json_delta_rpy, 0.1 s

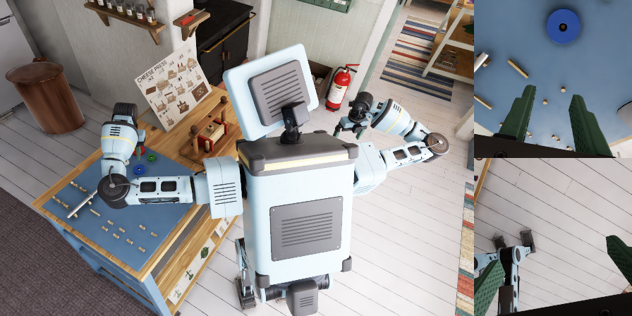R 326 -380 938, 1 -1 -100, 1 -100 1, 110. L 353 568 954, -19 10 -98, -15 -99 -7, 37. Base. Camera -501 345 1892, 63 -16 -76, -20 -98 4

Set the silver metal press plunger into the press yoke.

{"left": {"position": {"x": -4.7, "y": 14.1, "z": -8.6}, "rotation": {"roll": 0.8, "pitch": 2.6, "yaw": -2.1}}}
